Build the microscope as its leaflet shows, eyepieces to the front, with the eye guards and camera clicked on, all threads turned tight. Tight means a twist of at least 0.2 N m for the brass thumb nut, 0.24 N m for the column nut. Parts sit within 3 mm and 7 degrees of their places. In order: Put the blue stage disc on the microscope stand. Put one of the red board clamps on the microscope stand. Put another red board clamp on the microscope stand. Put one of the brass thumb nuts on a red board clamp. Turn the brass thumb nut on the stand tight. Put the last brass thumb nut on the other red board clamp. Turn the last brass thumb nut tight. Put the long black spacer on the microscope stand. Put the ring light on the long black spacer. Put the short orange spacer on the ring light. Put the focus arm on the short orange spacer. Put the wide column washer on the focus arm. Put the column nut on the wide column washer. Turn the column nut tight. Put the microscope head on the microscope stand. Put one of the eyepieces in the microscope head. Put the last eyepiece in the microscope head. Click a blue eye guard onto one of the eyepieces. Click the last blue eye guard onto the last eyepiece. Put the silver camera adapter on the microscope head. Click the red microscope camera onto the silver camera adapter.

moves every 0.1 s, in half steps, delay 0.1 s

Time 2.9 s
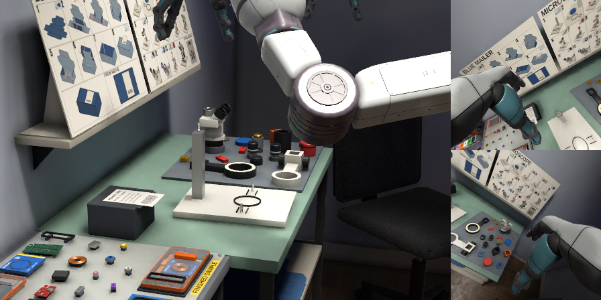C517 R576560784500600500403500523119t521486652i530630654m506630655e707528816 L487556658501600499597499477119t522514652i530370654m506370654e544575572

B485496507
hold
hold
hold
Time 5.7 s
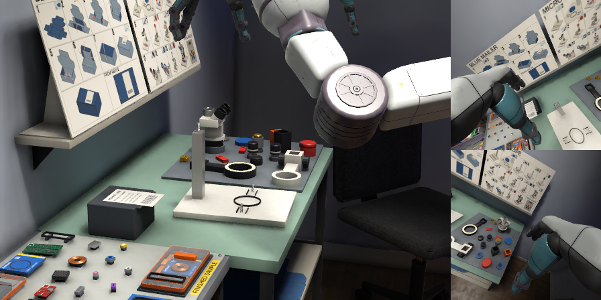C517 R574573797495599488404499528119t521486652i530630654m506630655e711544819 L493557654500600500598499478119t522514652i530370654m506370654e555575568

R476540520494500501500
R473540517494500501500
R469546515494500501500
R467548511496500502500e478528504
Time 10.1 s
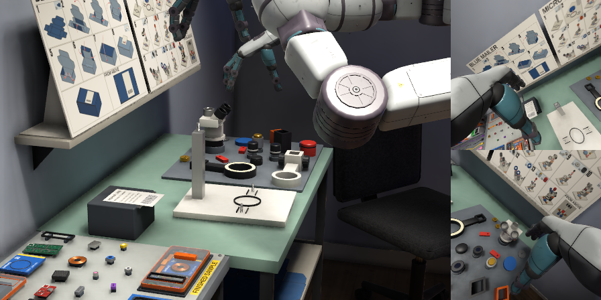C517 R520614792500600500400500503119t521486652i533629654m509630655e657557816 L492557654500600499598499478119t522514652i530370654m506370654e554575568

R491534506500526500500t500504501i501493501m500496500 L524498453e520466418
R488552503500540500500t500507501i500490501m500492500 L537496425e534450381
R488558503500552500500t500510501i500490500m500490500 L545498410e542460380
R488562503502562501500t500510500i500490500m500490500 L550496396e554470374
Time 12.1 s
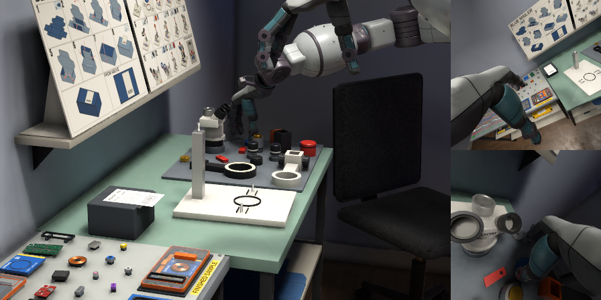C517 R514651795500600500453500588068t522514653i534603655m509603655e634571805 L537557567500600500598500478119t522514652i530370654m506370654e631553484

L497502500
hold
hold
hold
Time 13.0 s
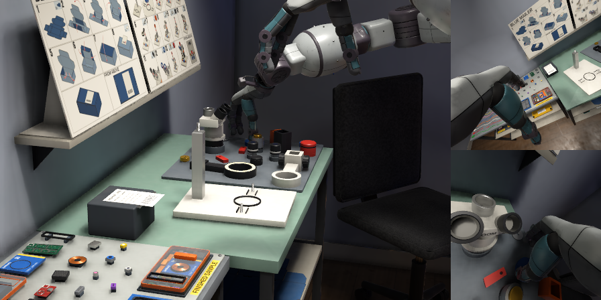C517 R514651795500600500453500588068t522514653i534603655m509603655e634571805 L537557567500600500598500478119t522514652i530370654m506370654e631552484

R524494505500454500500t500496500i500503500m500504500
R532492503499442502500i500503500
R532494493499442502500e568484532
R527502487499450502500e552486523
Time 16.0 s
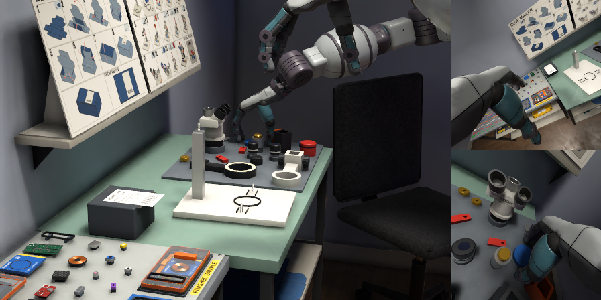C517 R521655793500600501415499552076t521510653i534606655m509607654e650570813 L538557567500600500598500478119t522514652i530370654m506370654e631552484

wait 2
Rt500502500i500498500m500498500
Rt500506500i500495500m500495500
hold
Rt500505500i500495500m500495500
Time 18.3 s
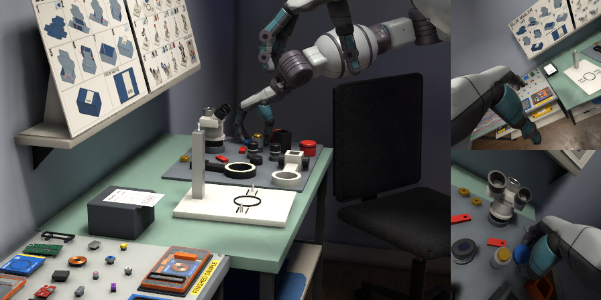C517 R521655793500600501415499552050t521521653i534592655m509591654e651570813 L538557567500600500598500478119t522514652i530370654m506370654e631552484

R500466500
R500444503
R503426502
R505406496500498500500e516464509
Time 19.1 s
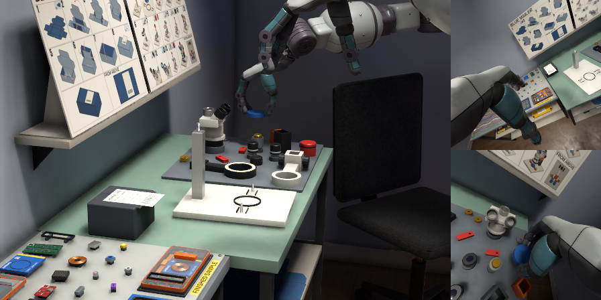C517 R523629790499600500414499550050t521521653i534592655m509591654e654562815 L538557567500600500598500478119t522514652i530370654m506370654e631552484

R498454376501490498500e454484484
R497476364498490499500e444488479
R496488362498490499500e439496476
R496504359498488499500e431504470
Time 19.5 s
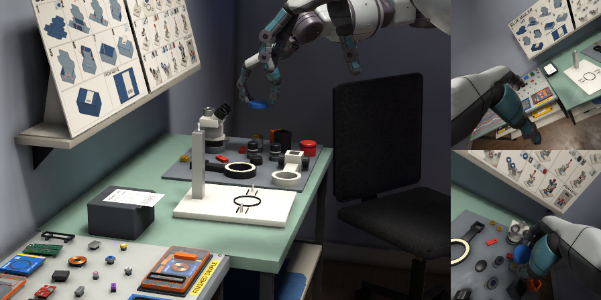C517 R523619766499600501411499545050t521521653i534592655m509591654e647558813 L537557567500600500598499478119t522514652i530370654m506370654e631552484

R493508359500488500500e425508463
R492516361500488500500e423510459
R491520363498488499500e419516452
R492530364498488499500e420516450
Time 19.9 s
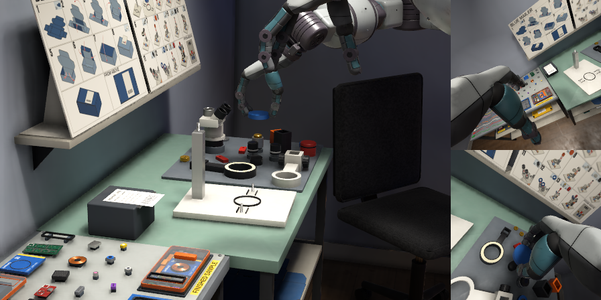C517 R521620738499600500407499538050t521521653i534592655m509591654e632560805 L538556567500600500598500478119t522514652i530370654m506370654e631552484

R489530364498488499500e419516444
R488534366500490500500e416522435
R488536366500490500500e418526429
R488542366499490502500e420528423
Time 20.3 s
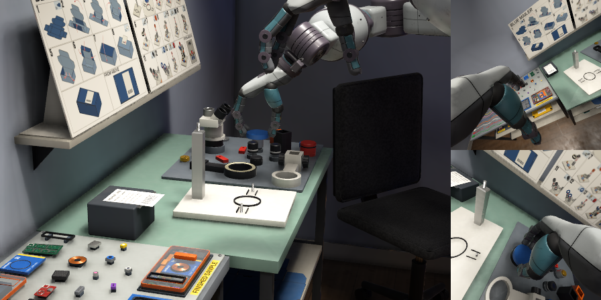C517 R519626710500600500405500530050t521521653i534592655m509591654e615564794 L538557567500600500598500478119t522514652i530370654m506370654e631553484

R488546370499490502500e426528422
R486548376498492499500e431534418
R483548387498492499500e438536418
R482552406e451536428
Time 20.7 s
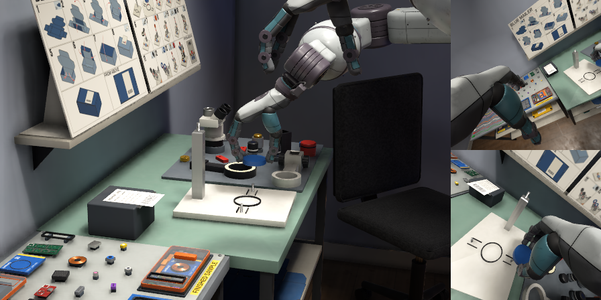C517 R517635683500600500403500524050t521521653i534592655m509591654e600569777 L538557567500600500598499478119t522514652i530370654m506370654e631552484

R483554428e464534440
R486550461e481530462
R495546486e494526484
R499528502
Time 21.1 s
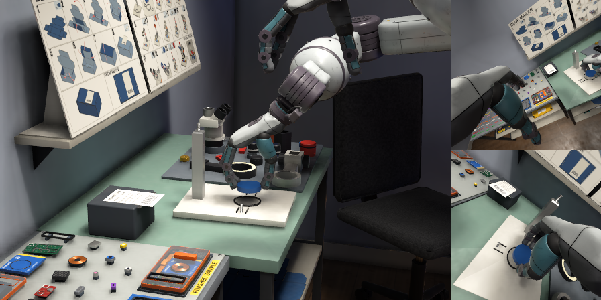C517 R513646668501600500402501522050t521521653i534592655m509591654e592576764 L537557567500600500598499478119t522514652i530370654m506370654e631552484

hold
hold
hold
R498504496514500501500
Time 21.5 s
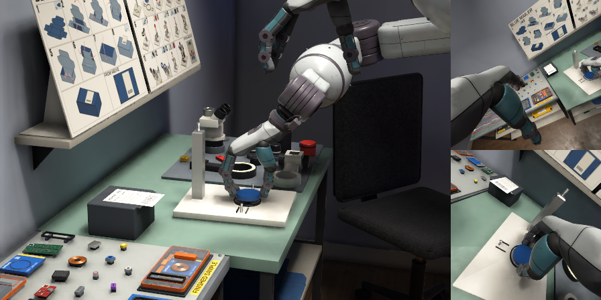C517 R513650668500600499402501522050t521521653i534592655m509591654e592578764 L538557567500600500598500478119t522514652i530370654m506370654e631552484

R495508494527500497500
R496508492522500496500
R496508495
hold
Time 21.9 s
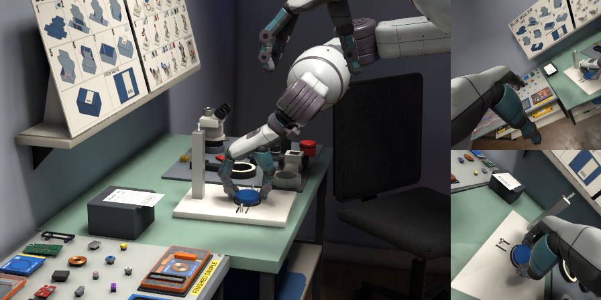C517 R513651667502599511402499522050t521521653i534592655m509591654e588577758 L537557567500600500598500479119t522514652i530370654m506370654e631552484

R500504500
R500502497497500500500
R500502497494498501500
R500502500492498501500
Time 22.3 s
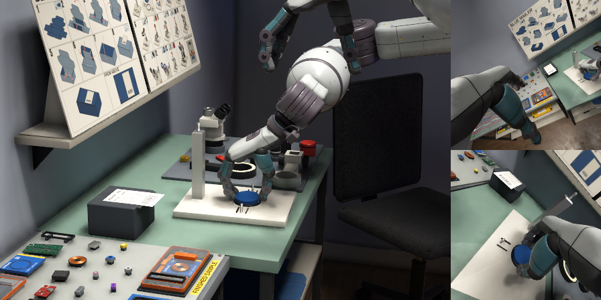C517 R513652667502599511402499522050t521521653i534592655m509591654e588578757 L538557567500600500598500478119t522514652i530370654m506370654e631552484

R500502503490500503500t503513499i498493499
hold
R500502500496500502500e503496507
Re500494503
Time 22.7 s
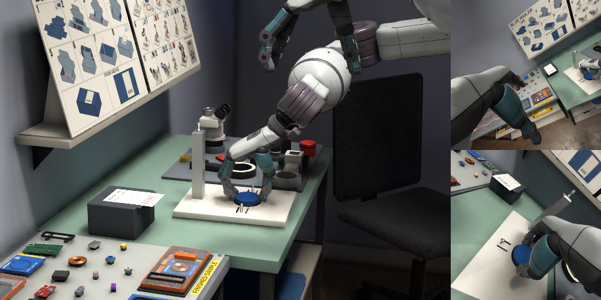C517 R513652667500600506402499522050t522521653i533592655m509590654e590579760 L538557567500600500598500478119t522514652i530370654m506370654e631552484

hold
Rt501510499i500495499m500497499
R500500500t500503500i500498500m500499500
Rt500499500i500501500m500501500
R500498500
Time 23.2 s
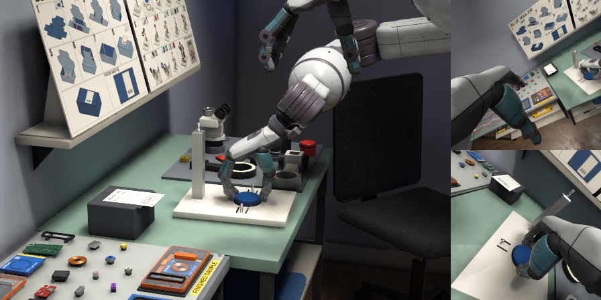C517 R513652667500600506402499522051t522520653i533592655m508590654e590578761 L538557567500600500598500478119t522514652i530370654m506370654e631552484

R500494500t500499500i500501500m500501500
R500488500i500501500m500501500
R500480500t500497500i500503500m500503500
R500470500t500495500i500507500m500509500
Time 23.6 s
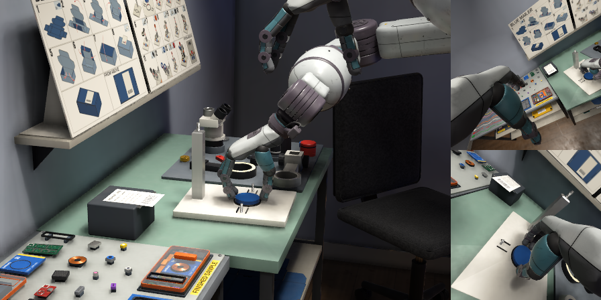C517 R512651667500600506402499522054t521518654i533594655m508592654e590578761 L538557567500600500598500478119t522514652i530370654m506370654e631552484

R500464500t500492500i500509500m500511500
R500474500t500493500i500509500m500511500
Rt500496500
R500500500
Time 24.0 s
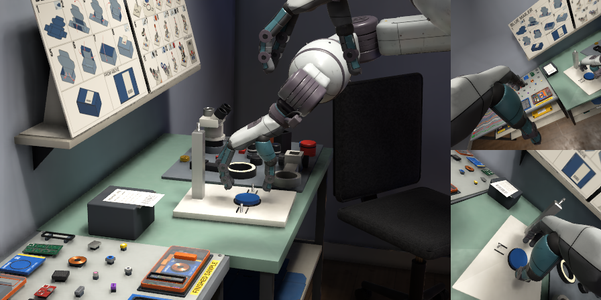C517 R513645667500600505402499522072t521511654i533603655m508603655e590575761 L538557567500600500598500478119t522514652i530370654m506370654e631552484

Rm501501500
Ri500501500
Rt500498500i499504501m500494498
Rt500491501i495512501m498474488
Rt500483500i492518500m498457466
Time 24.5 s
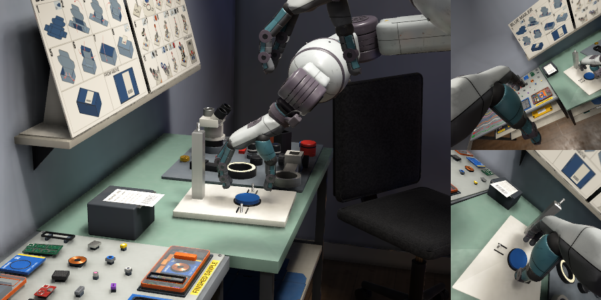C517 R513645667500600506402499522076t521509654i533607655m509605654e590575761 L538557567500600500598500478119t522514652i530370654m506370654e631552484

Rt500481498i492517497m500460449
Rt500487498i493510497m502477460
Rt500493498
Rm500497491
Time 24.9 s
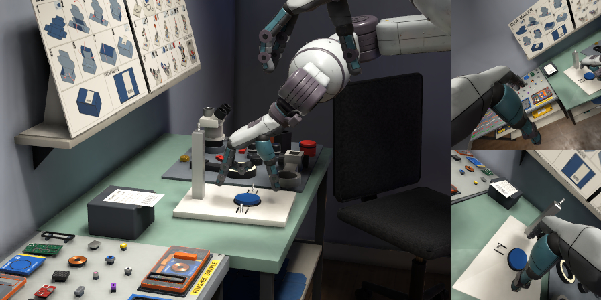C517 R513645667500600506402499522082t521489652i524625654m508556604e590575761 L538557567500600500598500478119t522514652i530370654m506370654e631552484

Rm500499493
R499500504t500505502i500498501m500500495
R500496527500496500500t500508502i500495502e512490524
R502494556500492500500t500510501i500492501e530484551
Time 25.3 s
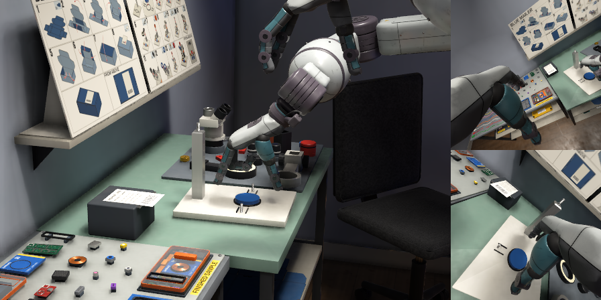C517 R513645667500600506402499522083t521487652i522629653m508554593e590575761 L538557567500600500598500478119t522514652i530370654m506370654e631552484

R499490583497486500500t500510500i500490501e548482574
R494492601497480500500t500510500i499491500e561484586
R485494620497470500500t500510500i500493499e576480597
R481496632497464500500t500510500i500493499e585478598
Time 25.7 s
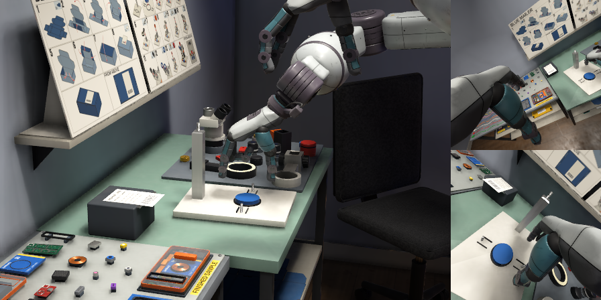C517 R512643682499600505401498512063t521501653i522615656m508554593e598572774 L538557567500600500598500478119t522514652i530370654m506370654e632552484

R475496640496460502500t500510497i500492499e590476594
R475500640494458501500t501510490i500491495e584482578
R472502638494458501500t502510486i501490490e575482564
R470506634494458501500t502509484i502491486e559482548
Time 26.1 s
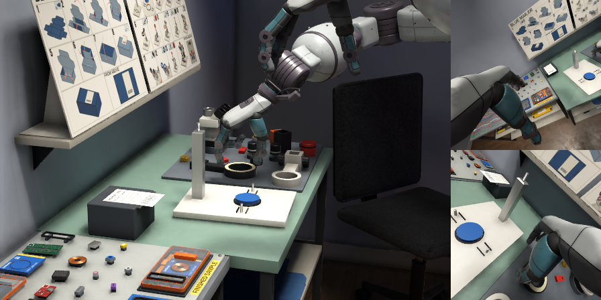C517 R508643706497600504401498489047t521513652i522606654m508554593e615567793 L538557567500600500598500478119t522514652i530370654m506370654e632552484

R472514628494462501500t502507489i503491486e543490533
R470516621494468501500t501508494i502491491
R473524609497472500500t500507498i501491496
R476534598497476500500t500507499i501492499
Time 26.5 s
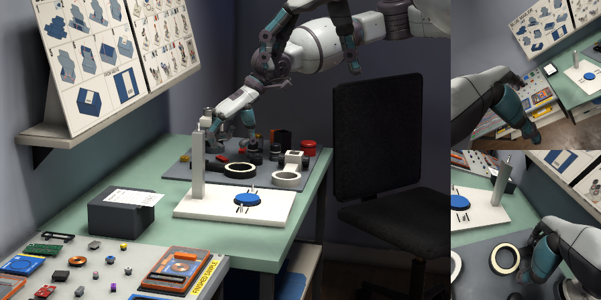C517 R502645735497600499409496460026t524526634i525591636m508554593e624565800 L538557567500600500598500478119t522514652i530370654m506370654e631553484

R482542573499484502500t500505500
R490552545499492502500t500498499i500496499m500500499
R496540516t500497500i500499500m500501500e495518494
R499520504t500501500m500500501
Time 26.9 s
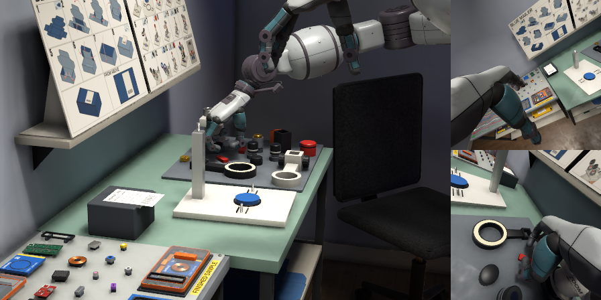C517 R498653751496600497414495449016t524532633i526583635m508554593e626573800 L538557567500600500598500478119t522514652i530370654m506370654e631553484

Rm500500501
Rt500500499i500499500
Rt500499500i500501500
R499502502t500502500
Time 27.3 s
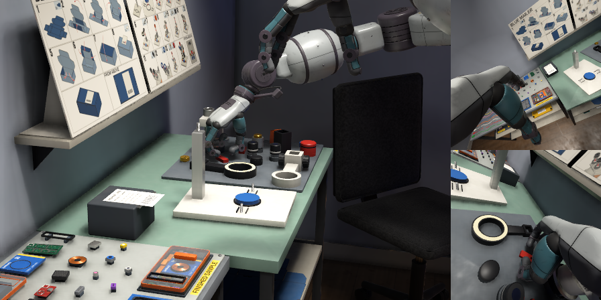C517 R498655751496600497414495449016t524532633i526582635m508554593e625573800 L538557567500600500598500478119t522514652i530370654m506370654e631552484

R499506502
R500510500501498498500
R500512500i500499500
R500512500502500501500
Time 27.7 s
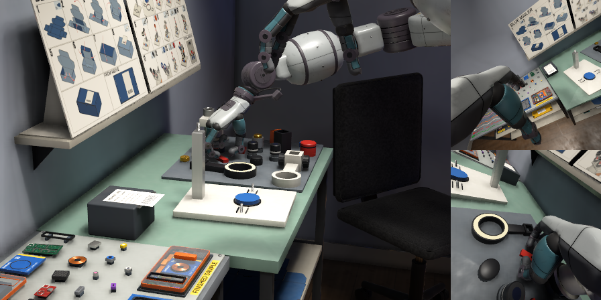C517 R498657752497600498415496448014t524534633i526583635m508554593e625574799 L538557567500600500598500478119t522514652i530370654m506370654e631552484

R500512500
R500512500
R499512502
R500512500
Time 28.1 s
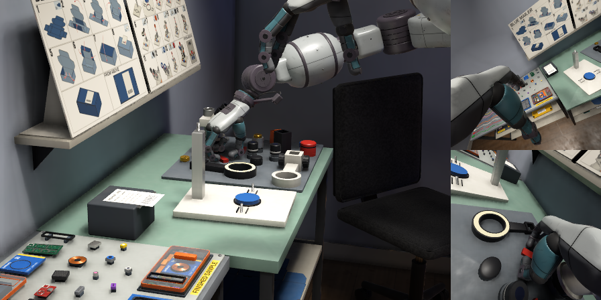C517 R498659752496600498415496448014t524534633i526582635m508554593e625575799 L538557567500600500598500478119t522514652i530370654m506370654e631552484

R500512500
R500510500
R500500500
Rt500499501i500501500
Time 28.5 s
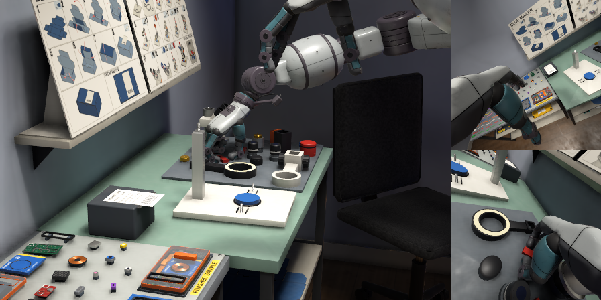C517 R498660752496600498414495448014t524534632i526582635m508554593e625576799 L538557567500600500598500478119t522514652i530370654m506370654e631552484

hold
hold
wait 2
Rt500503500i500497500
Rt500505500i500495500
